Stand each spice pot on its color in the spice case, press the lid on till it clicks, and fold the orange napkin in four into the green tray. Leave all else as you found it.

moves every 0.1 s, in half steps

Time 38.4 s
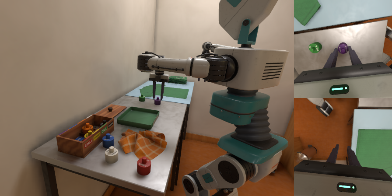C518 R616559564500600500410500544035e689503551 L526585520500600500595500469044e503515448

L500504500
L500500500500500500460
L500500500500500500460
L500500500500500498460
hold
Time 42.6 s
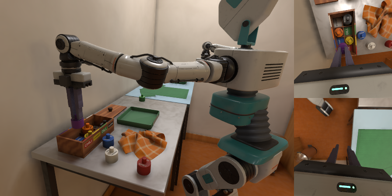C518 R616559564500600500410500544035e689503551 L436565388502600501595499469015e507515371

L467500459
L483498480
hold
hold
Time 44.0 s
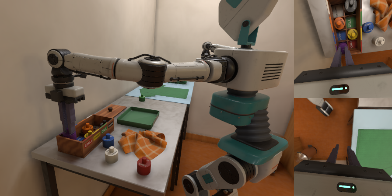C518 R616559564500600500410500544035e689503551 L432578383500600500595500469015e507516371

L500534500
L500524500
L500514500
L500504500
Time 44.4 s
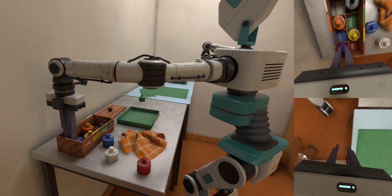C518 R616559564500600500410500544035e689503551 L432584383500600500595500469015e507516370

hold
hold
L500500500500500500510
L500500500500500500506
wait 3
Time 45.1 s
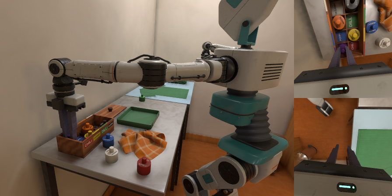C518 R616559564500600500410500544035e689503551 L432584383500600500595500469025e507516370

hold
L500488500
L500466500
L506448513
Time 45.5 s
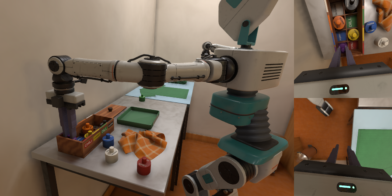C518 R616559564500600500410500544035e689503551 L432580383500600500595500469021e507516370

L516442538
L528454564500500498503
L538480585
L542498597500500500504
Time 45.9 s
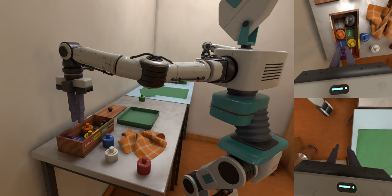C518 R616559564500600500410500544035e689503551 L438571396500600500595500469021e508515369

L542502599
L544502600500500498506
L545502602
L542502601
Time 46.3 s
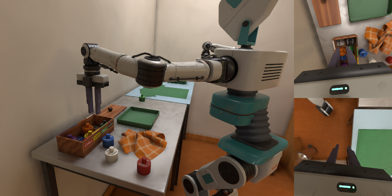C518 R616559564500600500410500544035e689503551 L448571418500600499595500469027e506515372

L542502599
L542502601502500500503
L542500601
L544500600
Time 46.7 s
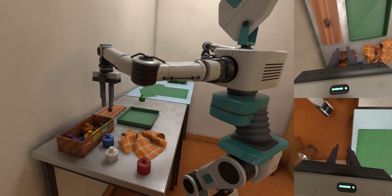C518 R616559564500600500410500544035e689503551 L457571441499600499595500469030e501516381

Re500502500 L544502600e479496556
L542502599502500498504
L540498599
L542502599
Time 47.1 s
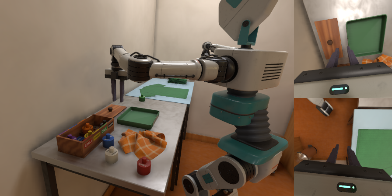C518 R616559564500600500410500544035e689504551 L467571463500600500595499469034e496516395

L542502601
L542500601500500500503
L542500599
L542500599
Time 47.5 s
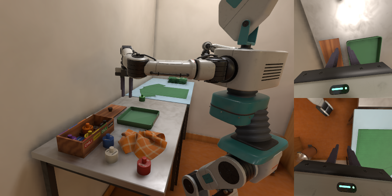C518 R616559564500600500410500544035e689504551 L476572485501600499595499469037e494516414

L542502599
L542502601502500502504
L542500601
L542500601
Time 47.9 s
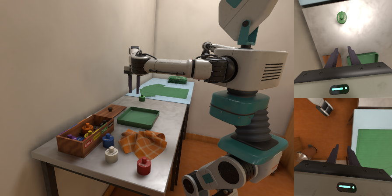C518 R616559564500600500410500544035e689504551 L486572507500600499595500469041e497516434

L542500599
L542504597502500500503
L539512593
L530524574
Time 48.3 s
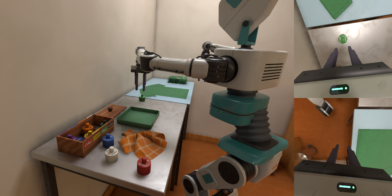C518 R616559564500600500410500544035e689504551 L495573529501600499595499469044e507515456

L517536542
L504534515
L499516504
hold
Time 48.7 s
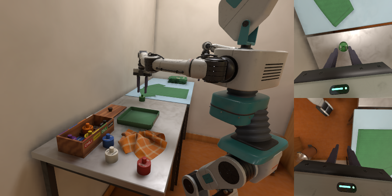C518 R616559564500600500410500543035e689504551 L497579535500600500595500469044e511517461

hold
hold
hold
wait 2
L502514498
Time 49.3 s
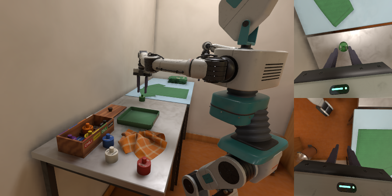C518 R616559564500600500410500544035e689504551 L497579535500600500595500469044e511518461

L501528496
L502530498
L500526500
L500516500
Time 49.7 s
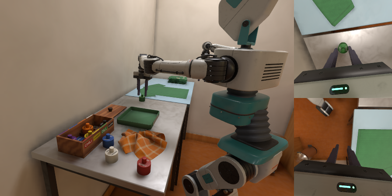C518 R616559564500600500410500544035e689504551 L498585534500600500595500469044e511521460

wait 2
L500500500500500500460
L500500500500500500460
L500500500500500500460
hold
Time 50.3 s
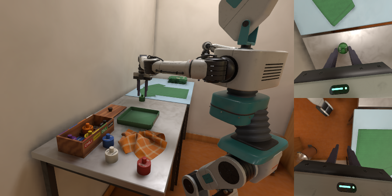C518 R616559564500600500410500544035e689504551 L498585534500600500595500469040e511521460

hold
L500500500500500500471
hold
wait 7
L500476500
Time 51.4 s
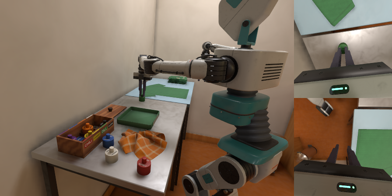C518 R616559564500600500410500544035e689504551 L498585534500600500595500469015e511521460

L500450498
L499424494
L496412485
L485430454
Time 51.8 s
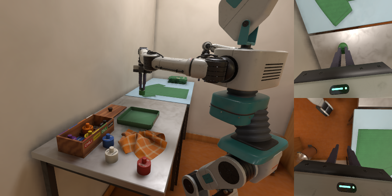C518 R616559564500600500410500544035e689504551 L497570532500600500595500469015e510514459

L473460421
L466484402
L465496396e455500398
L465502396
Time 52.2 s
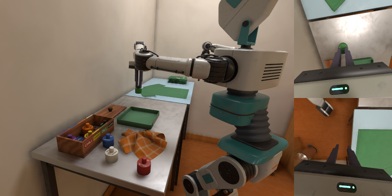C518 R616559564500600500410500544035e689504551 L490565513500600501595501469015e499513439

L465500396
L465500396
L465502396
L465502396
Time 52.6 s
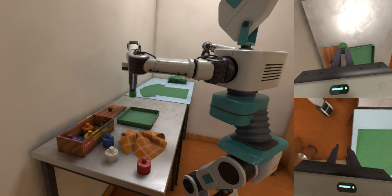C518 R616559564500600500410500544035e689504551 L482565490500600501595500469015e495514417

L465500396
L466500398
L466500398
L466500398
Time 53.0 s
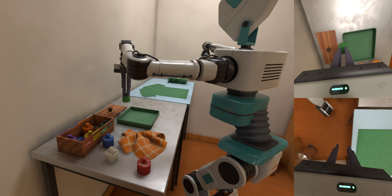C518 R616559564500600500410500544035e689504551 L475565467500600501595500469015e496515397

L466500398
L466500398
L466500398
L466500398
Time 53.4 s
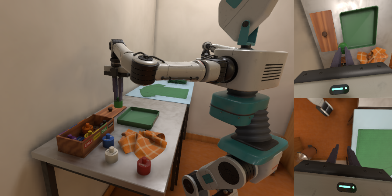C518 R616559564500600500410500544035e689504551 L467565444501600501595500469015e502515380

L466498398
L464498398
L464500398
L466500400
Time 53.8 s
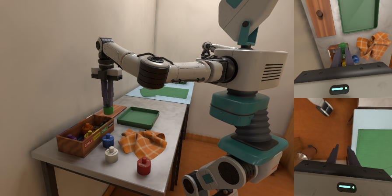C518 R616559564500600500410500544035e689504551 L459565421501600501595499469015e509515368

L469500406498500502500
L476500425e517504477
L482500448e508506487
L490500473
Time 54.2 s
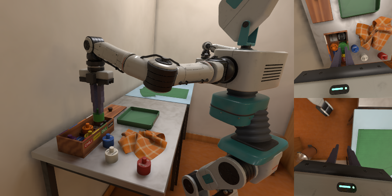C518 R616558564500600500410500544035e689504551 L453565404500600500595500469015e513516362

hold
hold
hold
hold
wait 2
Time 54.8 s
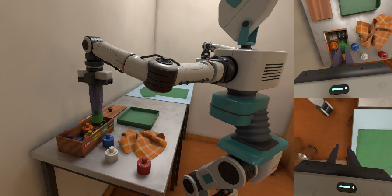C518 R616559564500600500410500544035e689504551 L453565404500600500595500469015e513516362

L500514502
L500532502
L500550500
L500558500
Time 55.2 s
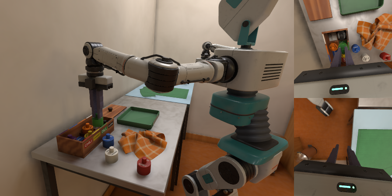C518 R616559564500600500410500544035e689504551 L453572404500600500595500469015e514516361

L500552500
L500542500
L500534500
L500526500
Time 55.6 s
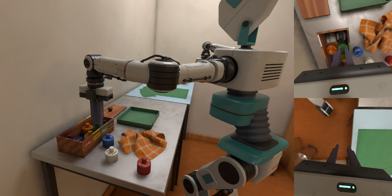C518 R616559564500600500410500544035e689504551 L453582404500600500595500469015e515515360

L500514500
L500504500
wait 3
L500500500500500500510
L500500500500500500506
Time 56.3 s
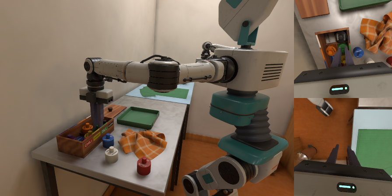C518 R616559564500600500410500544035e689504551 L453584404500600500595500469015e515515360

hold
hold
hold
hold
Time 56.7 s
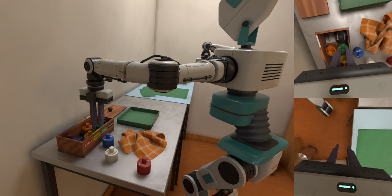C518 R616559564500600500410500544035e689504551 L453584404500600500595500469021e515515360

L500496500
L500476500
L504456497
L522444482500500500503e513506482
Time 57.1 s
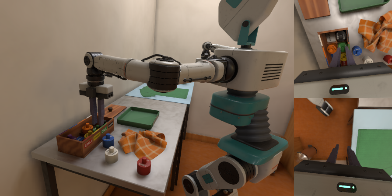C518 R616559564500600500410500544035e689504551 L454577403500600500595500469021e515515360

L540446461500500500506e533508466
L562468442e557506449
L576492429500500498511e575504439
L581500426
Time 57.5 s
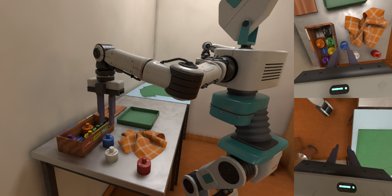C518 R616559564500600500410500544035e689504551 L468571390499600500595501469032e527517349

L581502426500500498504e595484447
L581502426
L581500424500500498504
L579502425
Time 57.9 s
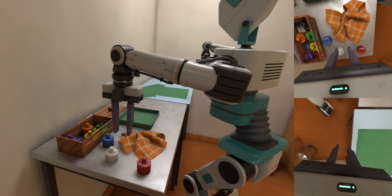C518 R616559564500600500410500544035e689504551 L486571373499600500595501469040e549514338

L576502429500500498504e596514477
L557504450e565524490
L532506471e532548497
L519506479e500606510
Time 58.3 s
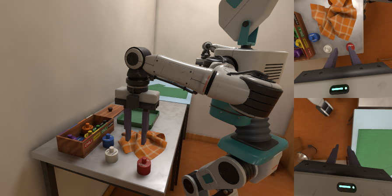C518 R616559564500600500410500544035e689504551 L497572363499600500595500469044e565521335

L516504485e487614518
L509502493e488562514
hold
hold
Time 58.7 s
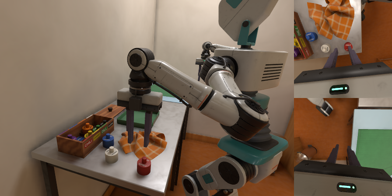C518 R616559564500600500410500544035e689504551 L499573362500600500595500469044e563536338

hold
hold
R498500500 B500500502
R496500499 L498500502 B501500504
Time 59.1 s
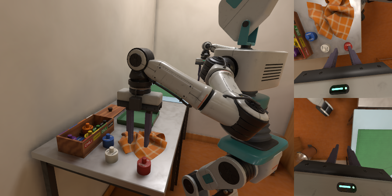C518 R615559564500600500410500543035e688504551 L499573361500600500595500469044e563536338

R494500499500498500500 L498502502500502500500 B502500506
R492500499 L497502507 B502500509
R490500500500498500500 L495500509500502500500 B503500512
R490500500500498500500 L493500509500504500500 B503500514
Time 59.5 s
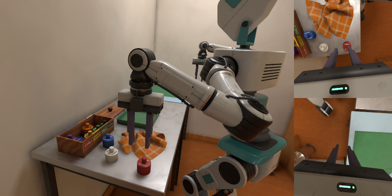C518 R609558565500600500408500539035e683504554 L500573360500600500596500471044e564536337

R490500500500498500500 L492500513500506500500 B504500515
R491500497500498500500 L491500518502506500500 B504500517
R494500499500498500500 L489500522500506500500 B504500519
R494500499 L487500522500506500500e480502503 B504500521
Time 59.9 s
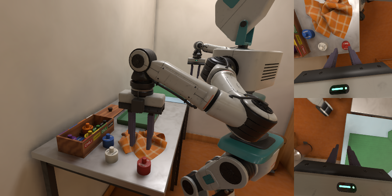C518 R599558564500600500405500533035e674504558 L501573358500600500596500471044e566535335

R494500499500498500500 L488500524500506500500e478504503 B505500521
R494502499 L486500527500508500500e474502504 B505500522
L485500531500510500500e476498502 B505500523
R498500498 L484500529500508500500 B506500523
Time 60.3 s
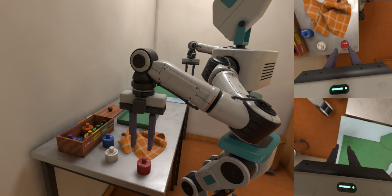C518 R588559563500600500403501525035e663503562 L502573357500600500596499472044e566535333

L483500531500508500500 B506500522
L481500533502508500500 B505501522
L483500531502510500500 B504501521
R502498500 L482500529500510500500e474500502 B504500520
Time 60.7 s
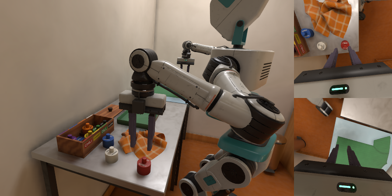C518 R577559562501600500402501519035e652503566 L501573357501600500596499472044e566533331

R505500503 L483500531500508500500e470504505 B505500518
R507500505 L485500531500506500500e472500504 B504500517
R507500503500502500500 L484500527500508500500e478494501 B503500515
R506500501 L488500524500508502500 B503500513
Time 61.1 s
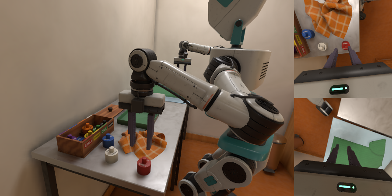C518 R571558561500600500401500514035e645503569 L501573358500600500596499471044e564533330

R507500503500502500500 L487500522500506500500 B503500511
R507500503 L487500520500504500500 B502500509
R509500503500502500500 L491500518502504500500 B501500506
R511500504 L494500513
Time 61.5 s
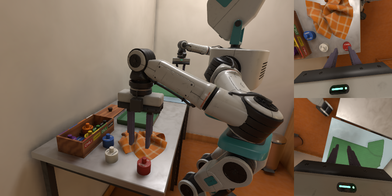C518 R570559561500600500401500513035e643503570 L500573360501600500595499470044e563532329

R511500504500502500500 L492500511500502500500
R509500505500502500500 L493500509
R505500503500502500500 L497500507500502500500
hold
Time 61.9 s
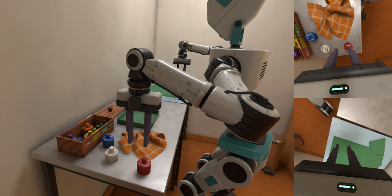C518 R571559562500600500401500515035e645504571 L499573362501600500595499469044e561531329

R502500500 L498500500
hold
hold
hold
L516504485e527492494
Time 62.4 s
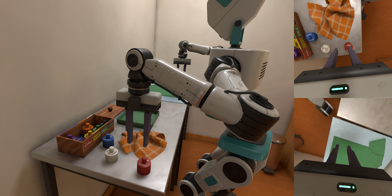C518 R572559562500600500401500515035e645504571 L498573362501600500595499469044e561531329

L530510471e551486490
L526524474500500502500e551482492
L514536486e538480494
L505526493e518486497
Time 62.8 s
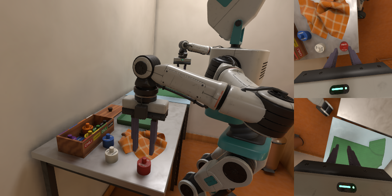C518 R572559562500600500401500515035e645504571 L503578357500600500595500469044e571527327

L502508498
hold
hold
hold
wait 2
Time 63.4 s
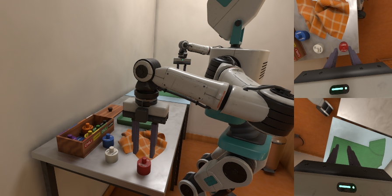C518 R572559562500600500401500515035e645504571 L504579357500600500595500469044e571527327

L502512498e504486499
L504526497e514474496
L504530497
L502524500
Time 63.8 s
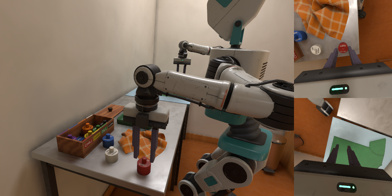C518 R572559562501600500401501515035e645504571 L504584356500600500595500469044e573523327

L500514500
hold
hold
L500500500500498500460
L500500500500498500460
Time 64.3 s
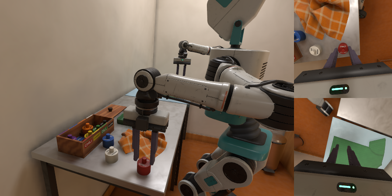C518 R572559562500600500401500515035e645504571 L504585356500600500595500469044e573523327

L500500500500500500460
hold
hold
hold
L500500500500500500465
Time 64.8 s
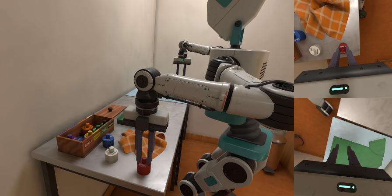C518 R572559562500600500401500515035e645504571 L504585356500600500595500469015e573523327

hold
hold
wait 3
L500478500
L500454500
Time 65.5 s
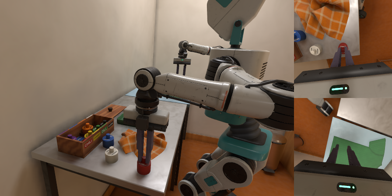C518 R572559562501600500401500515035e645504571 L504583356500600500595500469015e573523327

L496428501e491464497
Re500498500 L486412504e478438499
L456430517e448436504
L425458528e419454511
